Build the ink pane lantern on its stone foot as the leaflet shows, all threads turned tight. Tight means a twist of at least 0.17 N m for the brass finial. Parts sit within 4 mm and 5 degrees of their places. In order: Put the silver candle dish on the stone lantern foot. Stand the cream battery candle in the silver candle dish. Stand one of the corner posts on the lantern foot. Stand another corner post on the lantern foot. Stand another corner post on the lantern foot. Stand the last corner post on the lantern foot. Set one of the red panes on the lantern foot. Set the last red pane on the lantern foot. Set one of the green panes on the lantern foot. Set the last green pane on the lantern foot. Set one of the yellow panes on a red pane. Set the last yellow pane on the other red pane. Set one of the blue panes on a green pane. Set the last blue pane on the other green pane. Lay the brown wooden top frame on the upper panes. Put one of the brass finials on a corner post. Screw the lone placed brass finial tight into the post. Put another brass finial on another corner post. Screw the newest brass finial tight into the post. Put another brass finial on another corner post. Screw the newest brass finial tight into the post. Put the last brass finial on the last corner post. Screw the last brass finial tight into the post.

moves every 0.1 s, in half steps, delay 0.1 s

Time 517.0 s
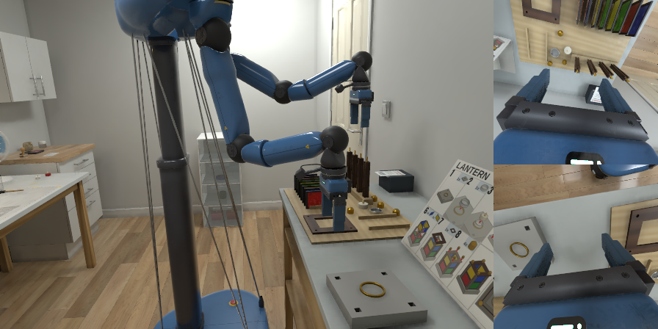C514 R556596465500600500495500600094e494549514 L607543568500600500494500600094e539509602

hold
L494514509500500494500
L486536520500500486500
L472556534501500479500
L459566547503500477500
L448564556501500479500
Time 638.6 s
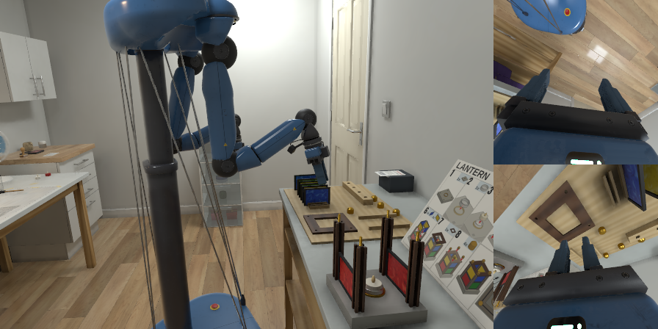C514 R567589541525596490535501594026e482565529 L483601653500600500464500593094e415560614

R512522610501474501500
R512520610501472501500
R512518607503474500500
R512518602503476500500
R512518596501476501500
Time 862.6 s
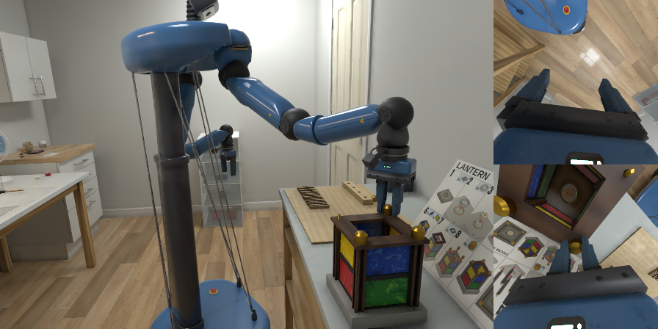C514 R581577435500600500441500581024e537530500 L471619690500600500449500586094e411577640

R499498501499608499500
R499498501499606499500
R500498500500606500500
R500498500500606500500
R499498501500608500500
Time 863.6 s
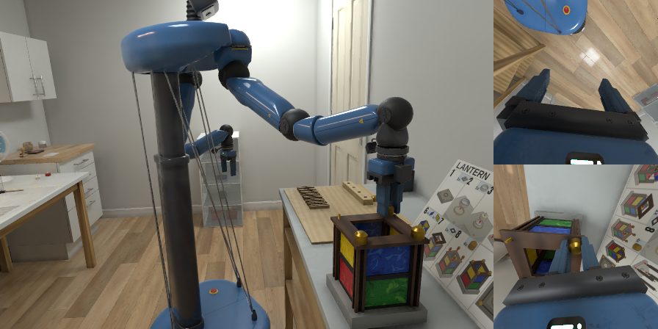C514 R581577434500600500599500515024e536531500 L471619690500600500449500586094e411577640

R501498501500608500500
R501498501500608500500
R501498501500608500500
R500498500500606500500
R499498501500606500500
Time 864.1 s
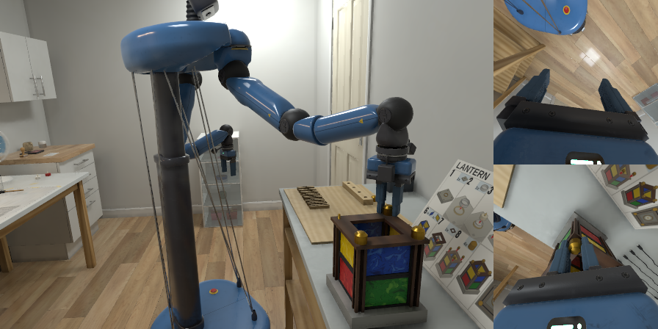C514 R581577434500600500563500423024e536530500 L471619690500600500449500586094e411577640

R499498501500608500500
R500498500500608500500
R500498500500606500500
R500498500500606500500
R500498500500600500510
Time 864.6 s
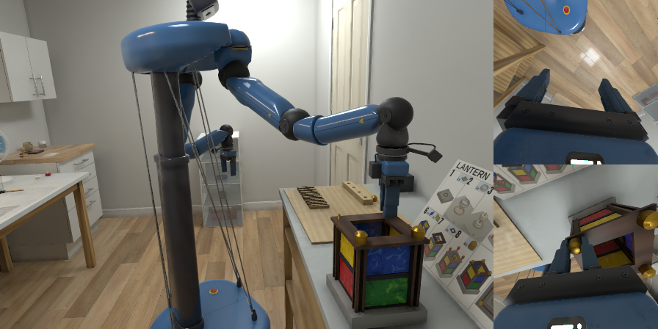C514 R581577434500600500467500406024e536530500 L471619690500600500449500586094e411577640

R500498500500560500509
R499498501500516500500
R499498501500494500500
R499500501500482500500
R500500500500448500500
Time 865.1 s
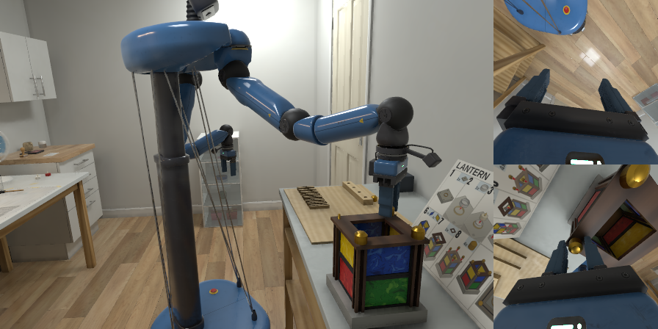C514 R581577435500600500439500421033e536530500 L471619690500600500449500586094e411577640

R500500500500414500500
R500500500500398500500
R500500500500394500500
R500500500500394500500
R500498500500394500500
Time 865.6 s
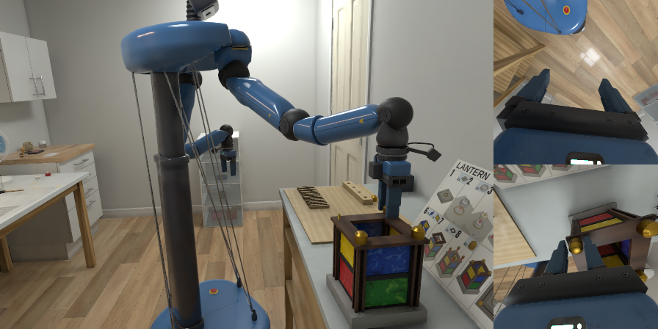C514 R581577434500600500520500402033e536531500 L471619690500600500449500586094e411577640

R500498500500394500500
R500500500500396500500
R500500500500396500500
R500500500501394501500
R499500501501394501500
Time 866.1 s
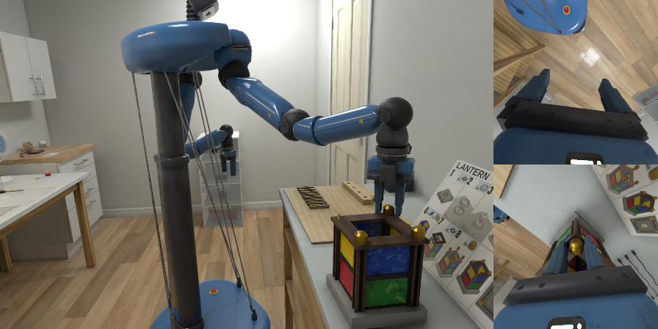C514 R581577434500600499593500464033e536530500 L471619690500600500449500586094e411577640

R499498501500394500500
R500498500501394499500
R500498500500394500500
R500500500500394500500
R500502500500396500500
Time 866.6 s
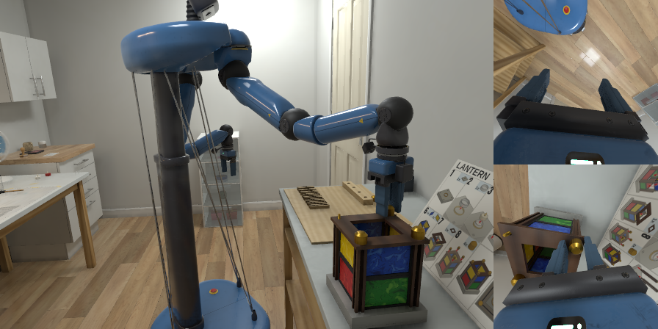C514 R581577435500600500580500561033e536530500 L471619690500600500449500586094e411577640

R500498500500394500500
R499498501500394500500
R500498500500394500500
R500500500500396500500
R500500500500394500500
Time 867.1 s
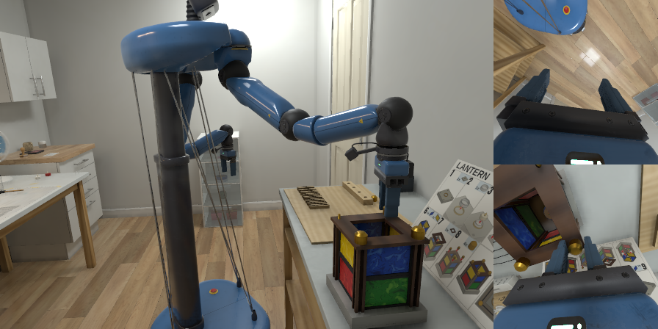C514 R581577434500600500491500600033e536530500 L471619690500600500449500586094e411577640

R500500500500394500500
R500500500500396500500
R500500500500394500500
R500498500500394500500
R500498500500394500467
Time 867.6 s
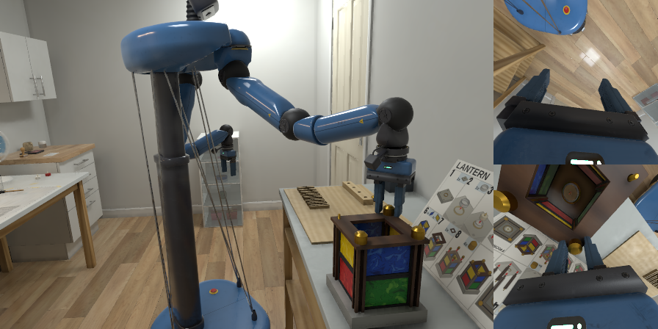C514 R581577434500600500410500545033e536530500 L471619690500600500449500586094e411577640

R499500501500394500500
R499500501500402500500
R500500500500438500500
R500500500500476500500
hold
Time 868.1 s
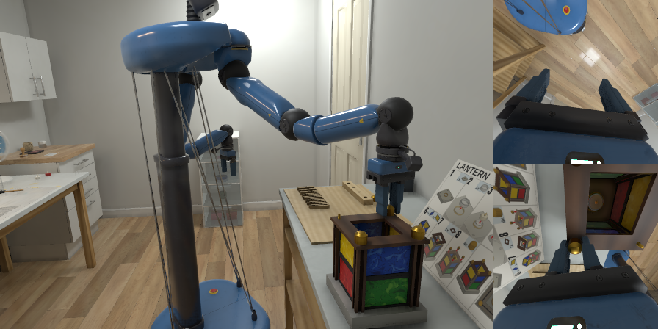C514 R581577435499600500405500468024e536530500 L471619690500600500449500586094e411577640

hold
hold
hold
R500500500500546500500
R500500500500592500500
R500500500500606500500
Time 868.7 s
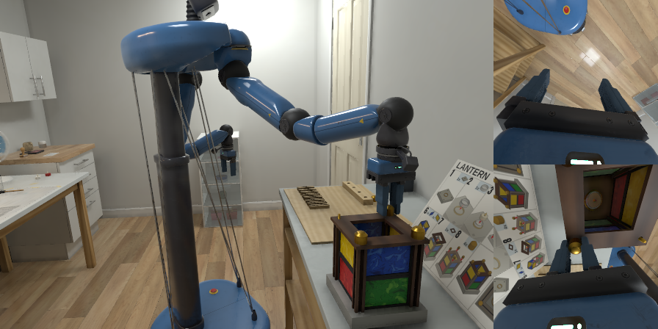C514 R581577435500600500400500502024e536530500 L471619690500600500449500586094e411577640

R500500500500606500500
R500500500500608500500
R500500500500608500500
R500500500500608500500
R500500500500606500500
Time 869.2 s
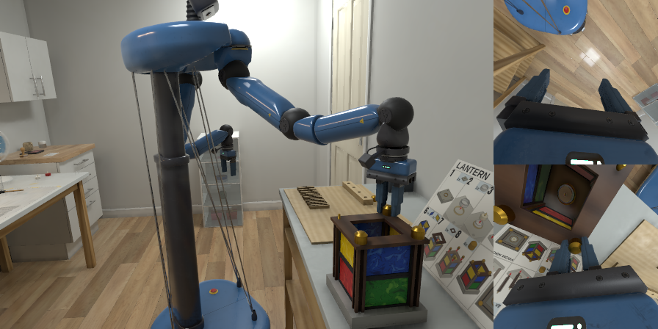C514 R581578435500600500450500586024e536530499 L471619690500600500449500586094e411577640

R499500501500606500500
R499500501499608501500
R499500501499608501500
R500500500500608500500
R500500500500608500500
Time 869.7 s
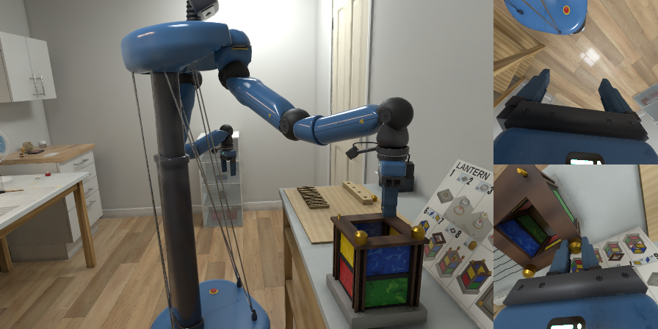C514 R581578434500600500548500588024e536530500 L471619690500600500449500586094e411577640

R499500501500608500500
R499500501500606500500
R499498501500606500500
R500500503500608500500
R501500501499608501500
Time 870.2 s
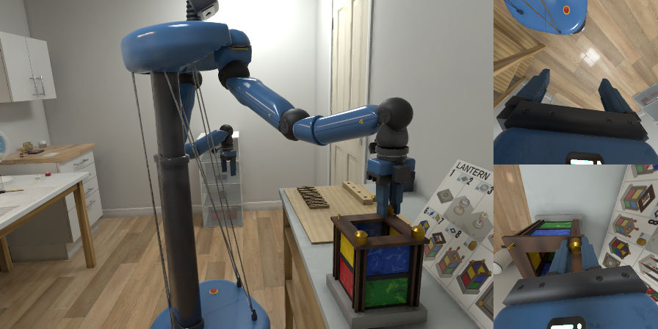C514 R581578434500600500600500504024e536530500 L471619690500600500449500586094e411577640

R501500501499608501500
R501500501500608500500
R501500501500606500500
R501498501500606500500
R501500501500608500500
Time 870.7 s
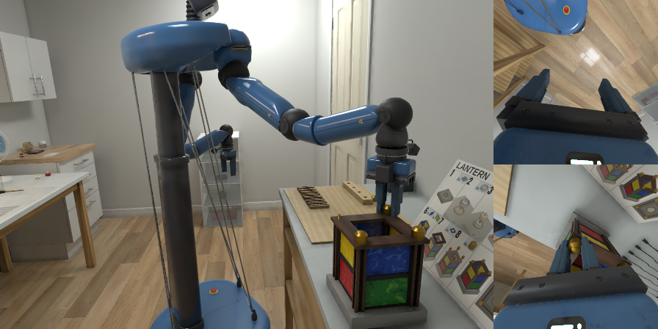C514 R581578434500600500555500417024e536531500 L471619690500600500449500586094e411577640

R501500501500608500500
R501500501500606500500
R501500501500606500500
R500500500500608500500
R500500500500600500510
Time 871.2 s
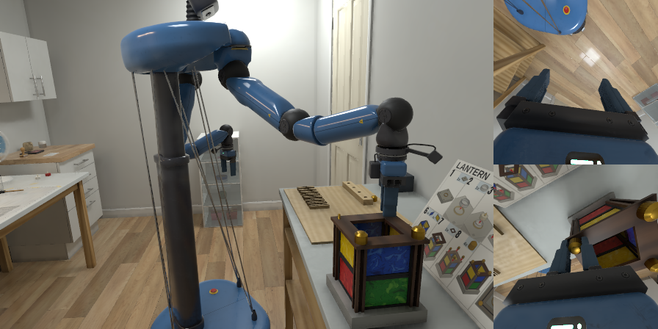C514 R581578435500600500457500410024e536531500 L471619690500600500449500586094e411577640

R500500500500558500509
hold
R500498500500496500500
R500498500500482500500
R500498500500448500500
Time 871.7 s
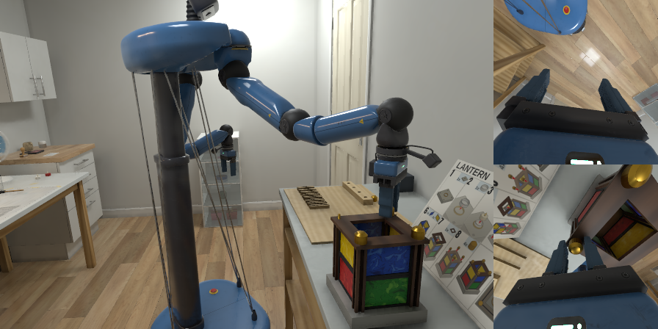C514 R581578435500600500440500420033e536530500 L471619690500600500449500586094e411577640

R500500500500412500500
R500500500500398500500
R500500500501394499500
R500500500501394499500
R499498499500394500500
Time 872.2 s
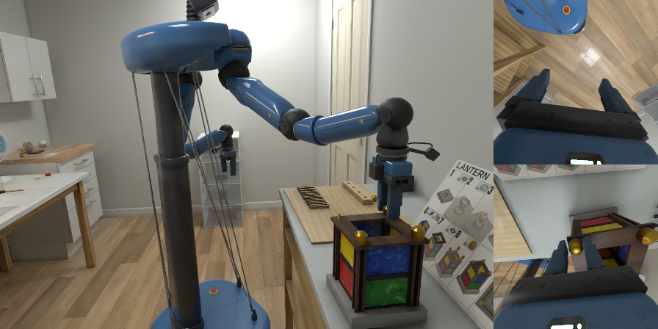C514 R581578435500600500529500404033e536530500 L471619690500600500449500586094e411577640

R499498501500394500500
R500500500500396500500
R500500500500396500500
R500498500500394500500
R500500500500394500500
